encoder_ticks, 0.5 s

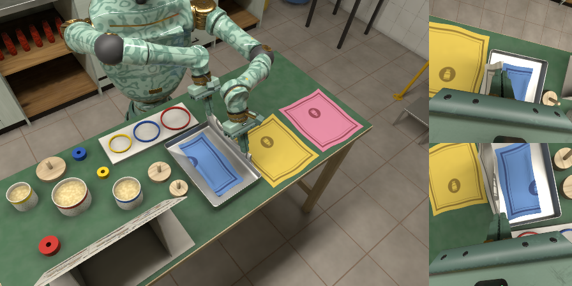R joints 125 -11 -108 93 -113 77 -111, 448 137 984, 40 10 -91, 25 -97 0, 2. L joints 90 30 -71 85 94 -113 -79, 646 188 983, 41 10 -91, 25 -97 1, 2. Torso joints 274. Base. Camera 1222 -202 1905, -55 26 -80, 37 93 5
3475,1926,814,3109,765,2926,788,2,3072,2386,1244,3011,3116,765,1149,2,274,0,0,2048

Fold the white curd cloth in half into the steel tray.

3459,1959,798,3114,752,2898,781,0,3075,2329,1239,2929,3081,783,1109,1,274,0,0,2048
